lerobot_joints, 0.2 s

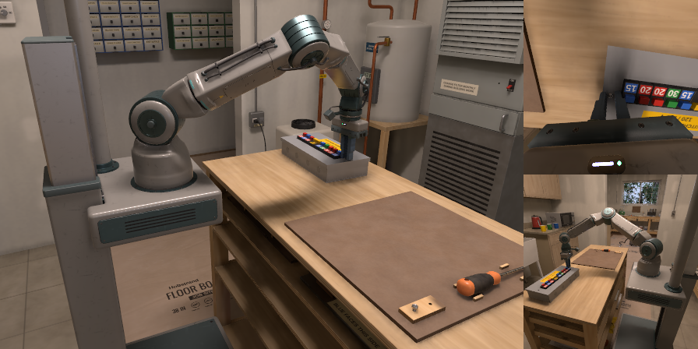R joints 27 60 52 83 -51 62 -156, 655 40 82, 0 0 -100, -21 98 0, 15. Torso joints 529. Base. Camera -120 -970 521, 39 84 -38, 91 -42 0
{"j1.pos": 26.8, "j2.pos": 60.2, "j3.pos": 52.5, "j4.pos": 83.4, "j5.pos": -51.0, "j6.pos": 61.8, "j7.pos": -155.8, "grip.pos": 13, "t1.pos": 529.0, "forward.pos": 0.0, "left.pos": 0.0, "turn_left.pos": 0.0}

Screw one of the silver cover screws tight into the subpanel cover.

{"j1.pos": 26.7, "j2.pos": 60.2, "j3.pos": 52.4, "j4.pos": 83.4, "j5.pos": -51.0, "j6.pos": 61.8, "j7.pos": -156.0, "grip.pos": 13, "t1.pos": 528.9, "forward.pos": 0.1, "left.pos": 0.0, "turn_left.pos": 0.0}
